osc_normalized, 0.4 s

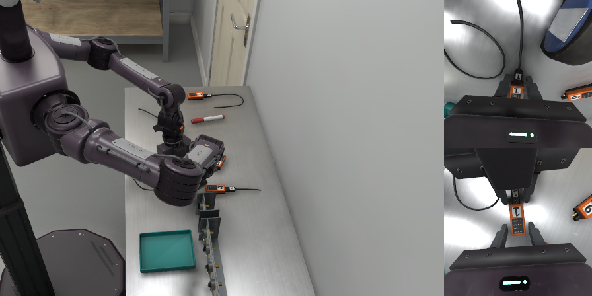R 419 -264 19, 2 38 -93, 100 -4 1, 44. L 422 -196 18, -2 -28 -96, 100 -3 -1, 34. Base. Camera -180 -1011 1182, 49 50 -71, 78 -62 10

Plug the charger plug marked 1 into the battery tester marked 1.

[-0.002, -0.045, 0.104, 0.000, 0.000, 0.000, 0.20, 0.003, 0.037, 0.110, 0.000, 0.000, 0.000, 0.38, 0.000, 0.000, 0.000]
